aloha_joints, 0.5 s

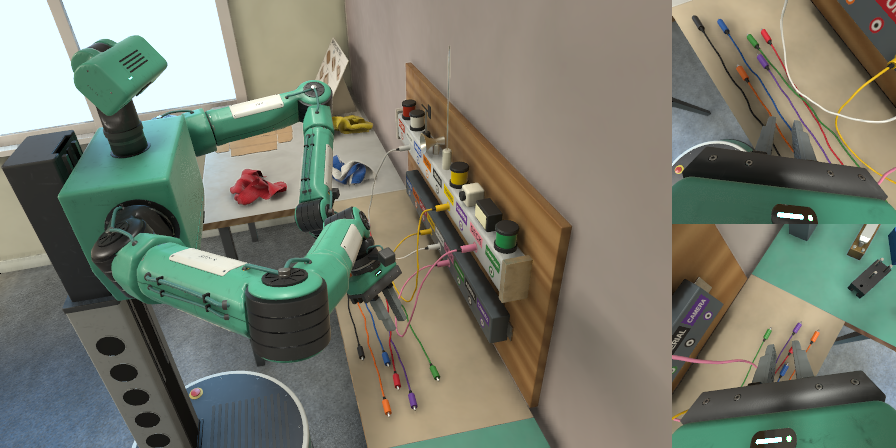R joints 108 49 -118 125 -114 91 -53, 526 -298 170, 32 -42 -85, -77 -64 2, 24. L joints 93 15 -115 117 65 -98 154, 487 85 84, 38 42 -82, 74 -67 1, 24. Torso joints 631. Base. Camera 375 -1021 913, 7 83 -56, 98 -15 -10
[1.625, 0.258, -2.006, 2.038, 1.133, -1.705, 2.680, 0.22, 1.882, 0.854, -2.065, 2.188, -1.995, 1.594, -0.917, 0.22, 0.631, 0.000, 0.000, 0.000]

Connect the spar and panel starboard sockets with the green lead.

[1.613, 0.492, -2.055, 2.071, 1.187, -1.729, 2.852, 0.22, 1.713, 0.754, -2.112, 2.041, -1.999, 1.635, -0.549, 0.22, 0.629, 0.000, 0.000, 0.000]
